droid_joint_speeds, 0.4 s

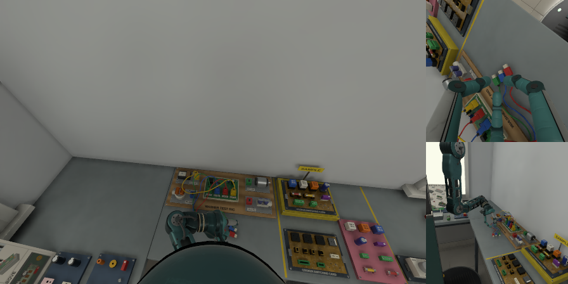R joints -28 -8 105 -75 -113 -85, 329 -69 86, 12 -55 -83, 0 83 -55, 28, tips 0 -22 152, 19 11 153, -20 11 152. Torso joints 751. Base. Camera 109 -2 845, 67 -2 -74, -2 -100 0

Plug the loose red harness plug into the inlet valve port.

[-0.11, 0.02, -0.41, 0.00, 0.05, 0.15, 0.81, 0.000, 0.000, 0.000, 0.000, 0.000, 0.000, 0.000, 0.000, 0.000, 0.000, 0.000, 0.000, 0.000]
